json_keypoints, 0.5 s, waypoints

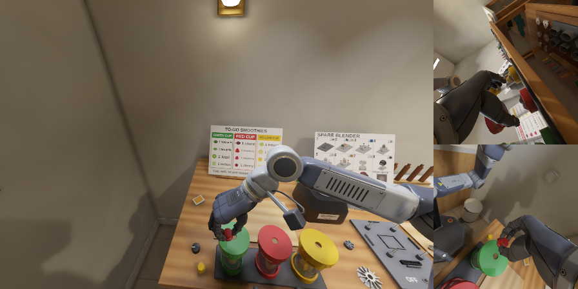R 339 -2 222, 0 0 -100, -25 97 0, 15, tips 14 31 124, 24 61 125, 6 63 126, -10 42 56, -22 42 51. L 273 -141 67, 98 1 -18, -1 100 0, 90, tips 15 6 124, 21 -100 126, 4 -100 125, -12 -100 122, -28 -99 105. Base. Camera 122 8 615, 86 8 -50, 9 -100 0
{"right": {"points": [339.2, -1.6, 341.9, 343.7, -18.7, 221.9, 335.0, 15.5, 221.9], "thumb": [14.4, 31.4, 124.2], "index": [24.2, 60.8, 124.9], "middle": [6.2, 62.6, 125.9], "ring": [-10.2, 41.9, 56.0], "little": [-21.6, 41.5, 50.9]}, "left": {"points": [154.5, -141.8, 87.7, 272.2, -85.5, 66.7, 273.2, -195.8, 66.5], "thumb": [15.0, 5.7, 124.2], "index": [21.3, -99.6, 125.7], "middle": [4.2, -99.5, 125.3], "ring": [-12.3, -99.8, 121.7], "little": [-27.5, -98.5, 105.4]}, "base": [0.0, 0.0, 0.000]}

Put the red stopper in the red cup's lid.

{"right": {"points": [360.5, -123.6, 339.0, 364.7, -133.5, 219.0, 354.4, -115.3, 219.0], "thumb": [16.1, 39.4, 122.1], "index": [23.4, 56.5, 123.5], "middle": [5.7, 57.3, 123.0], "ring": [-10.4, 42.1, 55.8], "little": [-21.2, 41.5, 50.7]}, "left": {"points": [154.6, -142.0, 87.7, 272.1, -85.6, 66.7, 273.2, -196.0, 66.4], "thumb": [15.0, 5.6, 124.2], "index": [21.4, -99.6, 125.7], "middle": [4.2, -99.8, 125.3], "ring": [-12.4, -99.7, 121.7], "little": [-27.8, -99.6, 105.2]}}
